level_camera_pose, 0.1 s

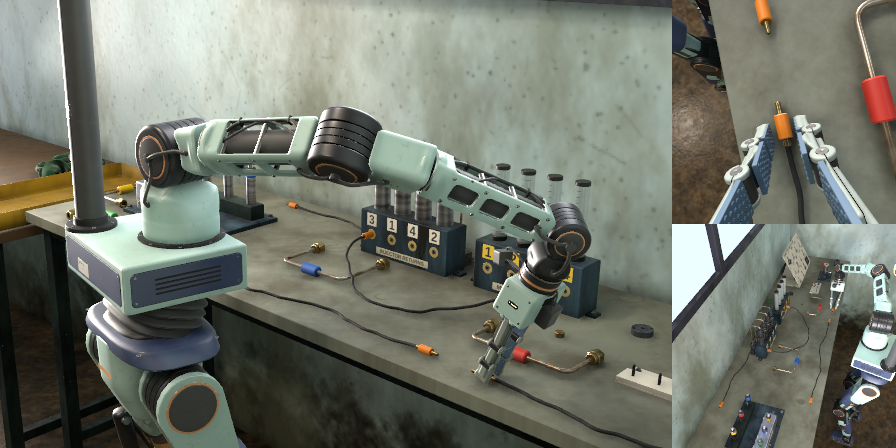R 261 669 1350, -28 92 27, 68 -1 73, 24. Base. Camera 700, 0 30 95, 100 -1 0
R565667588472592527568499573024 B500500500

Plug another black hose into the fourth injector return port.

R565669588472592527568499573024
